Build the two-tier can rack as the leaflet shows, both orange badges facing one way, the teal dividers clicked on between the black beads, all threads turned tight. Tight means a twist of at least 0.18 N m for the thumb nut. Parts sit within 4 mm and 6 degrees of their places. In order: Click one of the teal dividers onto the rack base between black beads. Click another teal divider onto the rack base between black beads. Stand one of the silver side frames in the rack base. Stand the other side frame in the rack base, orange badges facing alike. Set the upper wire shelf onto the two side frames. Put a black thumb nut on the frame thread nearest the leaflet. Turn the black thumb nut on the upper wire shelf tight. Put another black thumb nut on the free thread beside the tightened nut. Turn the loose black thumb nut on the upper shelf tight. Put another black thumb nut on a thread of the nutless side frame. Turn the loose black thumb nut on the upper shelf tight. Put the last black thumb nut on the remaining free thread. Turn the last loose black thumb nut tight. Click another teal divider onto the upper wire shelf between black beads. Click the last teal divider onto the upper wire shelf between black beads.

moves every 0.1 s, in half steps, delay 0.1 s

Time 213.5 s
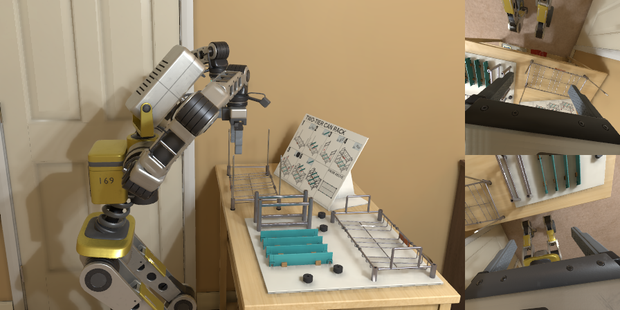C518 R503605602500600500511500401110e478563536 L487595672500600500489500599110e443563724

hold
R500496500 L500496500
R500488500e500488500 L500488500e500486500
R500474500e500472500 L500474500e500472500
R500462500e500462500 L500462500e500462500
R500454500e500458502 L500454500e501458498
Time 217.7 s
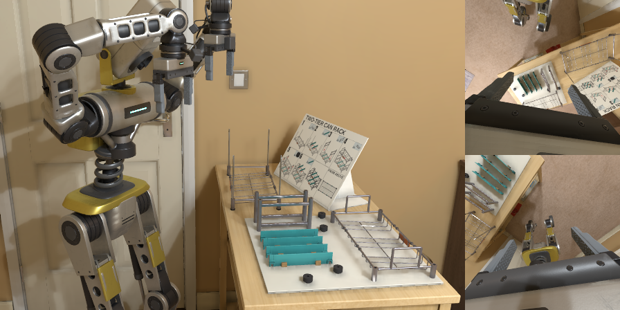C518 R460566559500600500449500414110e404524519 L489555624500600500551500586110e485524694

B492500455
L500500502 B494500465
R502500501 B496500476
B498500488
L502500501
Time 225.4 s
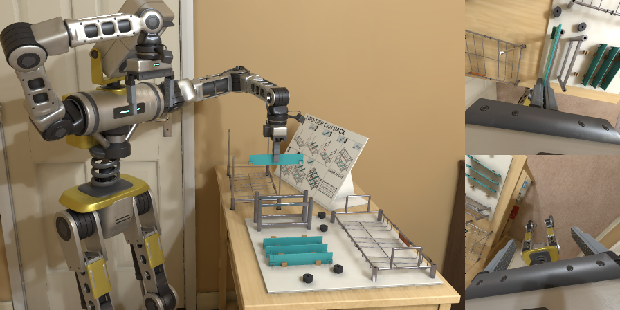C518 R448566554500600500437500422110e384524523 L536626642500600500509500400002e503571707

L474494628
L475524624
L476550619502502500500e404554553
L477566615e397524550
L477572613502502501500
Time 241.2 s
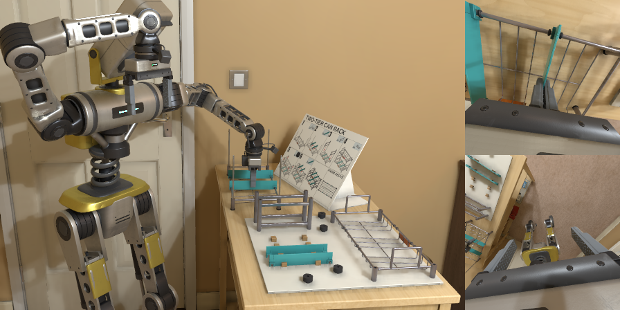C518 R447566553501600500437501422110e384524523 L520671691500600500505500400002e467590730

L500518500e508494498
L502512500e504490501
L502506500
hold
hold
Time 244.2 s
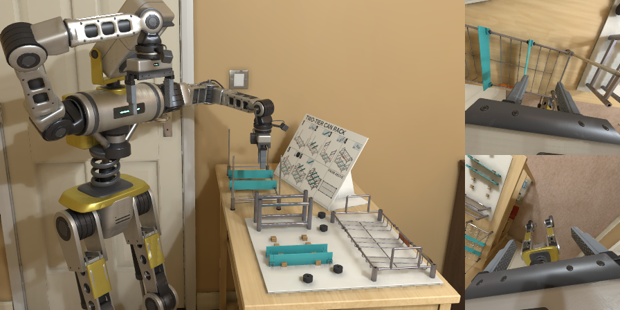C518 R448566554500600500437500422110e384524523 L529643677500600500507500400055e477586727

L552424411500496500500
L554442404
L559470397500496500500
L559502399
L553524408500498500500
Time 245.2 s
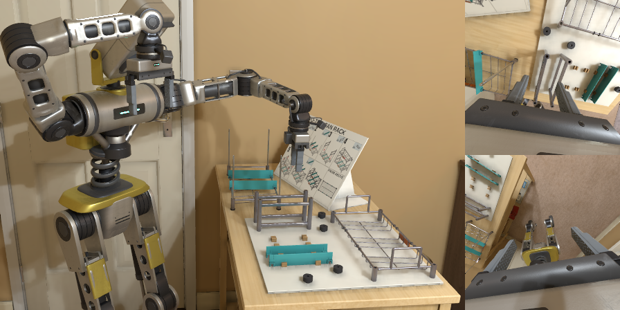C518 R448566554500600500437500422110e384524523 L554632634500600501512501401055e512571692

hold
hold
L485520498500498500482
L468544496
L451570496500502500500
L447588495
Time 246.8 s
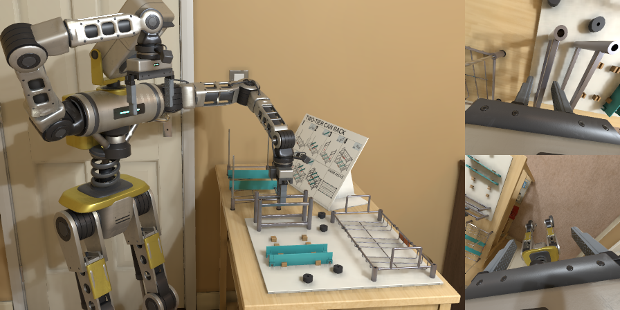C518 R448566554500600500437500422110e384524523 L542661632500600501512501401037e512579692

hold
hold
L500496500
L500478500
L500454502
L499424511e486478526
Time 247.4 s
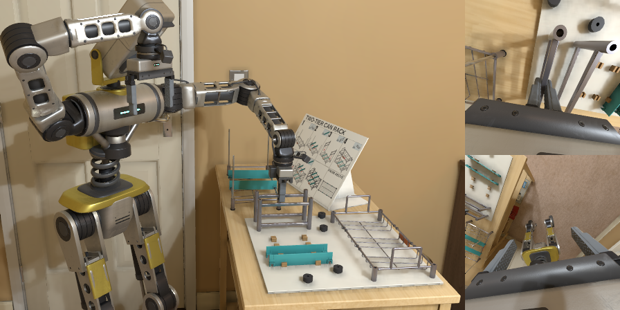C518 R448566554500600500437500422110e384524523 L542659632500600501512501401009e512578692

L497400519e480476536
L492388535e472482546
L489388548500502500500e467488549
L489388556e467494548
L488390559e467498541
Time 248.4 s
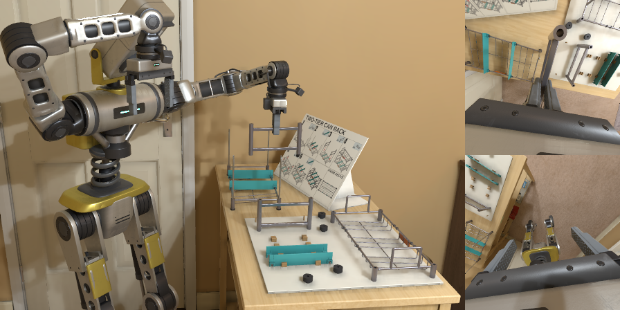C518 R448566554500600500437500422110e384524523 L536607660501600500511500401009e496576715

L486496578e457520535
L488500567502502500500e456504532
L484500576e447496536
L479500598500502500500e432492540
L476500617e418486541
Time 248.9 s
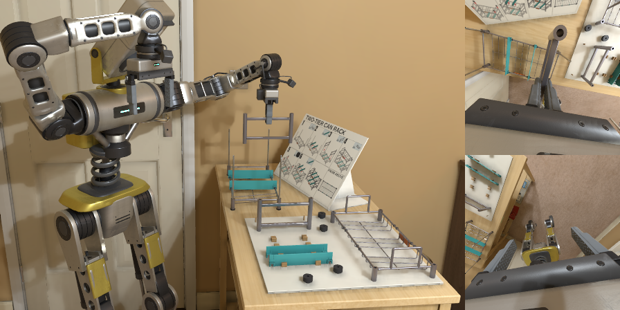C518 R448566554500600500437500422110e384524523 L532605682500600500509500400009e482581725

Re498498500 L475500624500502500500e408470537
L475500624e410450527
L475498622e414440517
L475498622e425432506
L475500622502502500500e442444500
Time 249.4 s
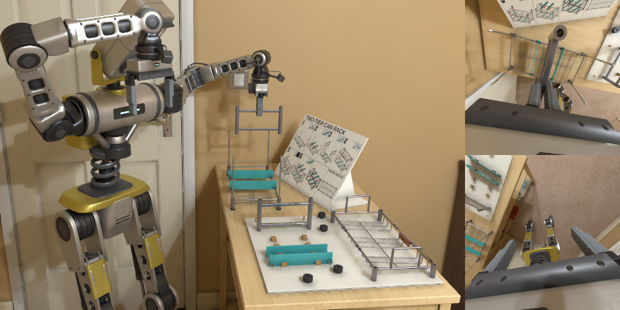C518 R448566554500600500437500422110e384524523 L525605715499600500508500400009e458571733

L476500619e463474499
L478500609500502500500
L482502591500502500500
L488504567
L492504541
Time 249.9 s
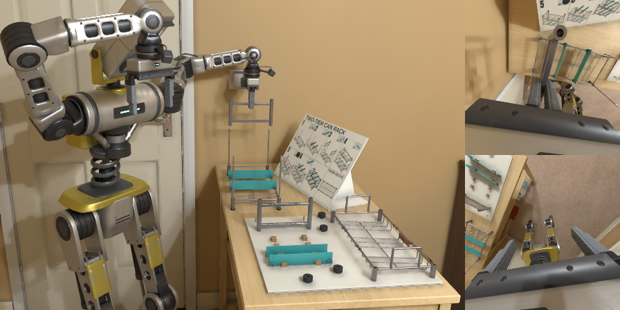C518 R448566554500600500437500422110e384524523 L518605746500600500506500400009e448564733

hold
L500500502
hold
hold
hold
L500510500500502500500
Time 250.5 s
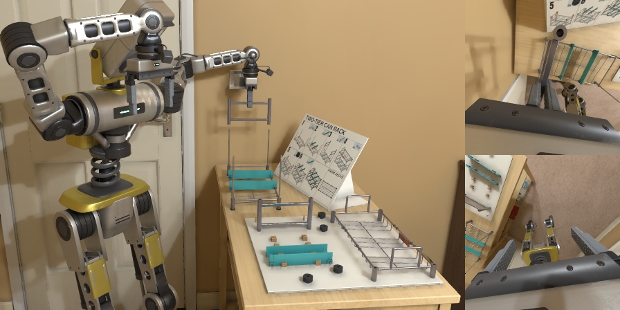C518 R448566554500600500437500422110e384524523 L517606751500600500506500400009e448564733

L500518500
L500518500
L500512500
L500508500
L500506500
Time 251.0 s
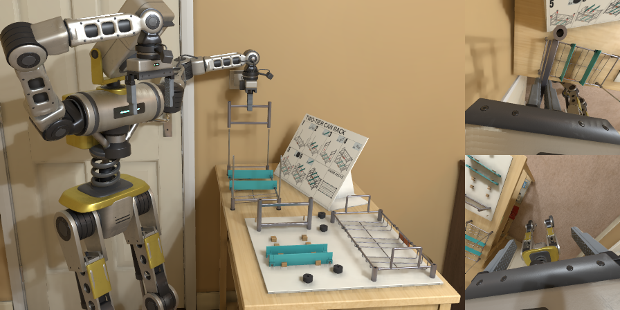C518 R448566554500600500437500422110e384524523 L517610751500600500505500400009e448565733

L500506500
L498506500
L500506500
L501506498
L501506496504500501500
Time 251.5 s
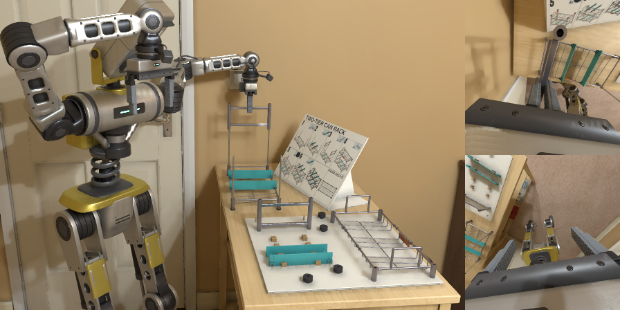C518 R448566554500600500437500422110e384524523 L517611751500600500505500400009e448565733

L498508492510500500500
L498508492510500500500
L500506494506500500500
L501506496
L501508498
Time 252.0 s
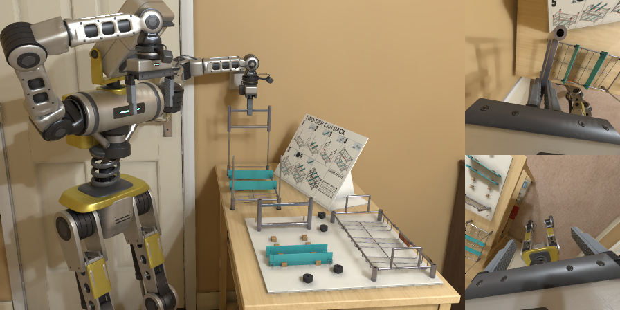C518 R448566554500600500437500422110e384524523 L517614750500600507505507400009e447565733

L500508498
L498508499
L499508502494502500500
L500506506490502500500
L500506508488500501500
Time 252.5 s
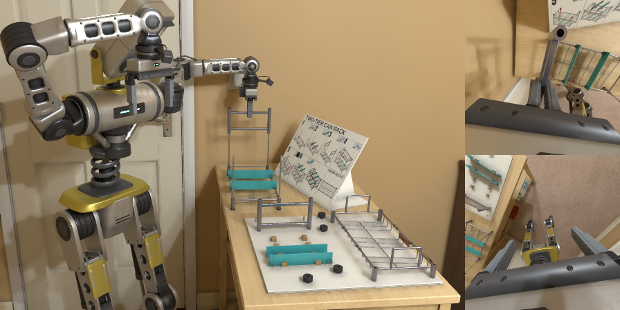C518 R448566554500600500437500422110e384524523 L517616750500600506505506400009e446566734

L500506508490500500500
hold
hold
L500498500502500500500
hold
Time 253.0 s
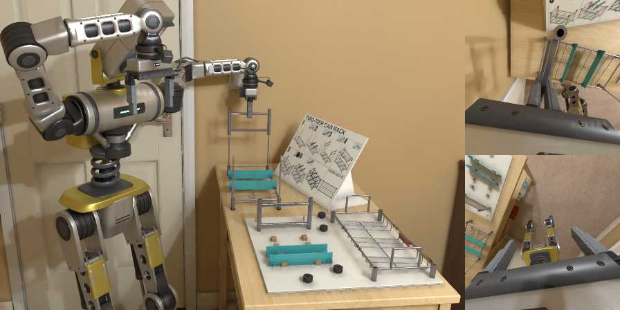C518 R448566554500600500437500422110e384524523 L517617751500600498505498400009e448567734

L499502502
L499522502e499516502
L500546502
L500570500
L498582500
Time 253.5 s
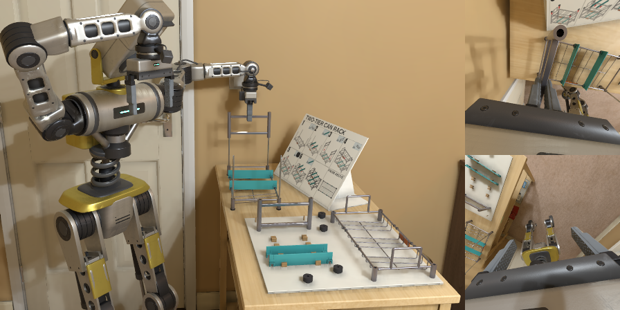C518 R448566554500600500437500422110e384524523 L517622752500600499505499400009e448570734

L498586500
L500586502e509530502
L500576502
L499562502
L499546502
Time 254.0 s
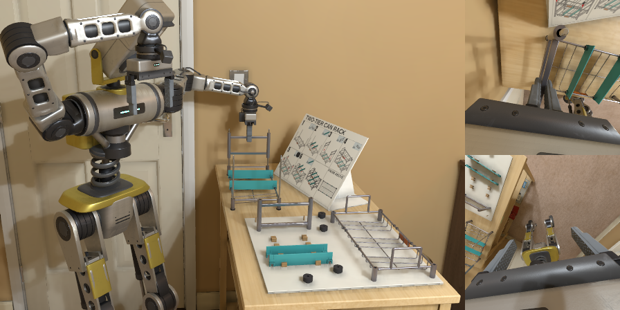C518 R448566554500600500437500422110e384524523 L517645751500600499505499400009e449576734

L499532502
hold
L499502502
hold
hold
L499502502500500500540
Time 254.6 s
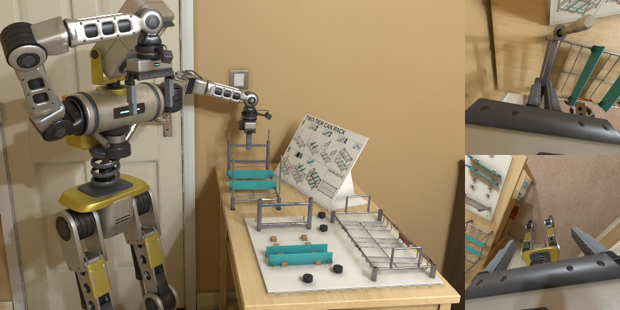C518 R448566554500600500437500422110e384524523 L517652751500600499505499400009e450578734

L499502502500500500540
L499502502500500500540
L502498500500500498517
hold
hold
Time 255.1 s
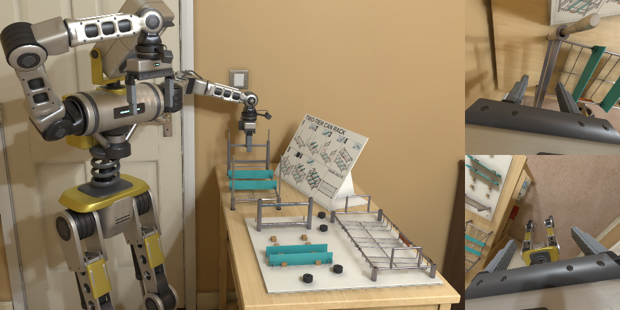C518 R448566554500600500437500422110e384524523 L517652752500600499505499400055e450578734

L500488498
L501466498
L505444480e492484500
L512428450e494480500
L521432420e504480499
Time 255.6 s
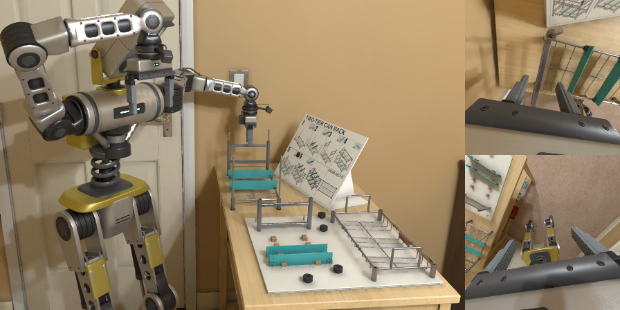C518 R448566554500600500437500422110e384524523 L518643748501600499505499400055e449576734

L529454394e518484498
L536470380500498502500e538494497
L535476376
L535476376498498500500
L534476374
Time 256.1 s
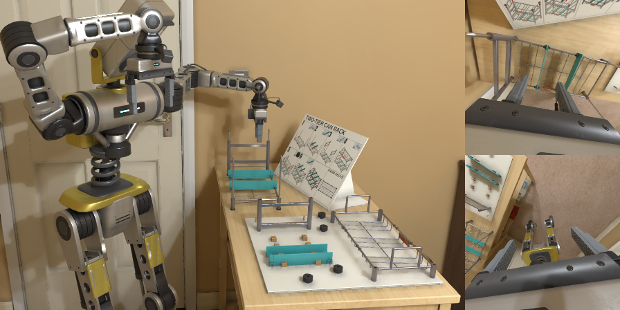C518 R448566554500600500437500422110e384523523 L527632718500600500506500400055e455572734

L535476376498498500500e574510482
L535478376500496500500e579514476
L535478376e588514466
L534480374498498500500
L534486374498498500500
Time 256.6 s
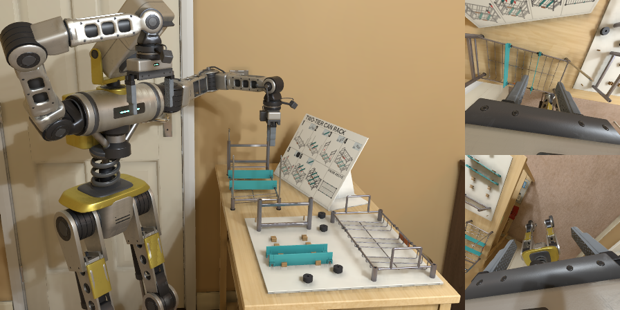C518 R448566554500600500437500422110e384524523 L537626684500600500508500400055e476574728

L535490376
L535496376500496498500
L536502373
L536510373500498500500
L535520376500498500500e568514403
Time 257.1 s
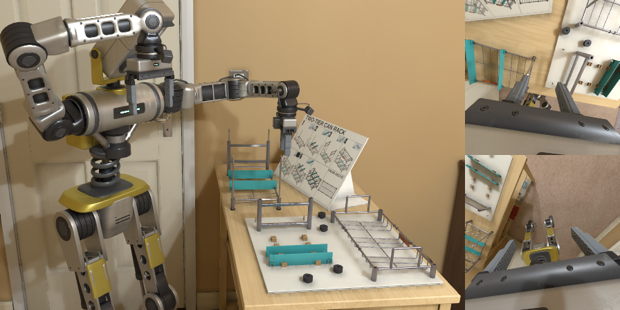C518 R448566554500600500437500422110e384524523 L547624649500600499511499401055e501579709

L533526383e556508403
L531526391
L525524411
L517518436
L510510465498498499500
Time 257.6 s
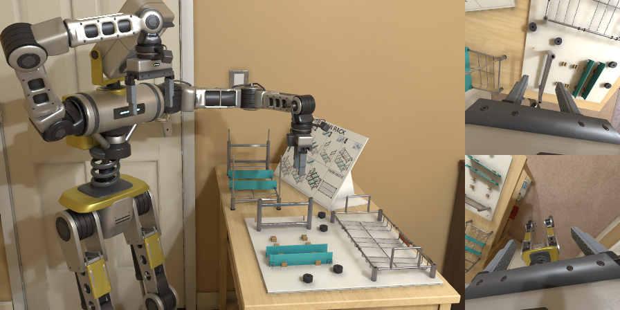C518 R448566554500600500437500422110e384524524 L555631621500600500512500401055e516582683

L505504486
L501502498500500500500
L500500502
hold
hold
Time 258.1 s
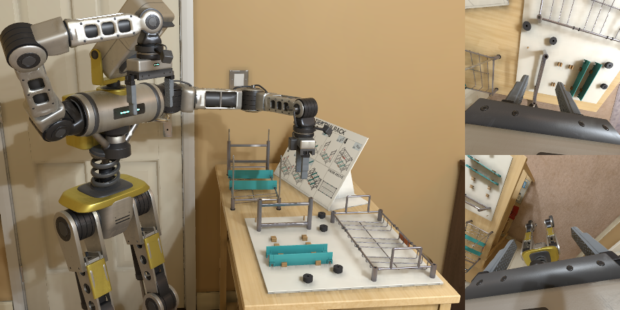C518 R448566554500600500437500422110e384524524 L556632618500600499512499401055e517583679

hold
L483520498500500500481
L466542496
L453570495
L449588494
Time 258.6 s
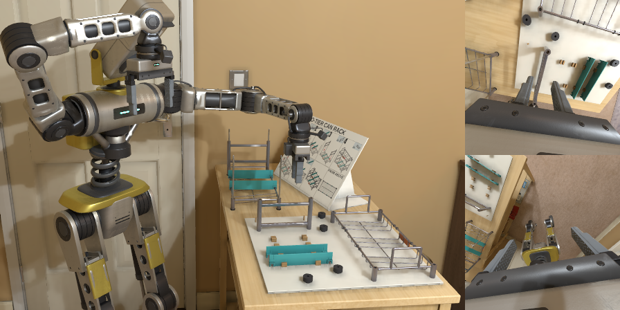C518 R448566554500600500437500422110e384524524 L551638617500600499512499401036e516585681

L460592496500502500500
L479582499
L492562500
L498542500
L500520500
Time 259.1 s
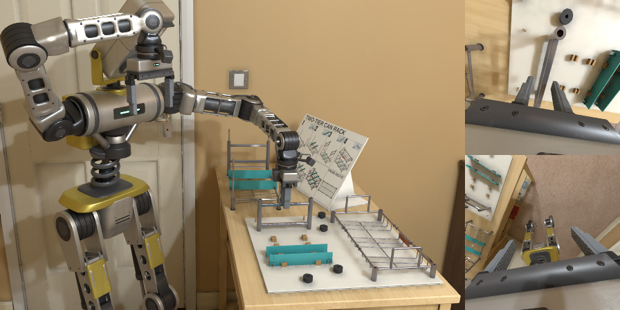C518 R448566554500600500437500422110e384524524 L544659617500600499511499401036e515592682

L500506500
hold
hold
L500500500500500500464
hold
hold
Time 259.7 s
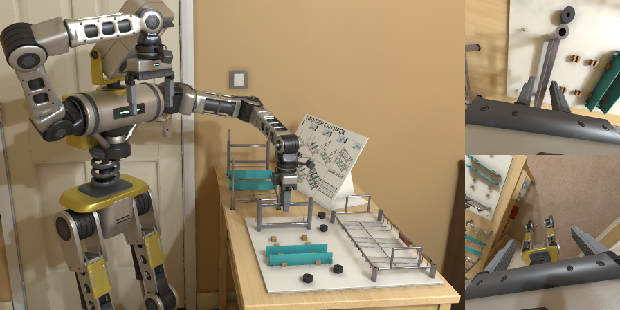C518 R448566554500600500437500422110e384524524 L544661617500600499511499401016e515593682

hold
L500496500
L500476500
L499452502
L492422516
L484400535500502500500
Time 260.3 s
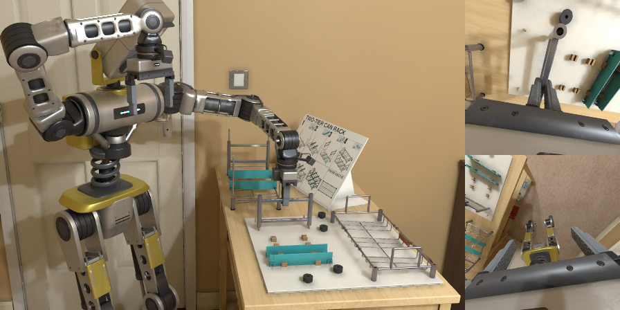C518 R448566554500600500437500422110e384524524 L543656617500600499511499401009e515591683

L475394556
L466400570
L462404580500502502500
L461406582500504502500
L459406582500504500500
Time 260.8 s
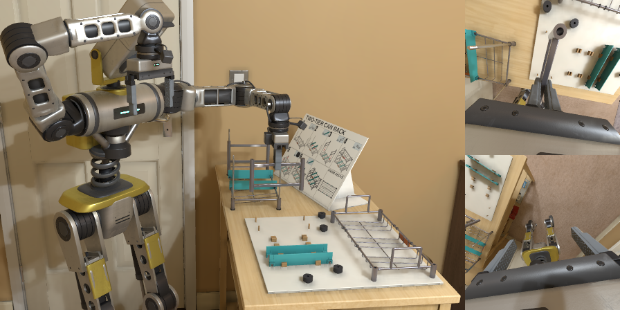C518 R448566554500600500437500422110e384524523 L536629632500600499510499401009e508582699

L458410581500504500500
L461424582
L462442580500504502500
L468468564
L478490545
